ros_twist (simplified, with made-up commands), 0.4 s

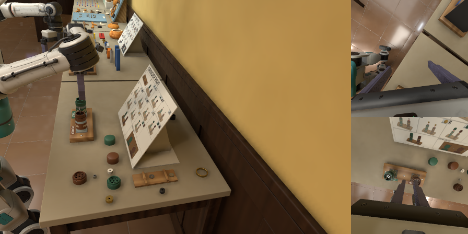R 393 -87 176, 1 1 -100, -28 -96 -1, 28. L 420 300 183, 0 -1 -100, 93 37 0, 128. Base. Camera 74 -1070 693, 56 65 -51, 79 -60 11

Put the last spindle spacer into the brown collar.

right_twist: {linear: {x: -0.071, y: -0.284, z: -0.011}, angular: {x: 0.00, y: 0.00, z: -0.06}}
right_gripper: {position: 0.028}
left_twist: {linear: {x: 0.000, y: 0.000, z: 0.000}, angular: {x: 0.00, y: 0.00, z: 0.00}}
left_gripper: {position: 0.128}
cmd_vel: {linear: {x: 0.000, y: 0.000}, angular: {z: 0.000}}
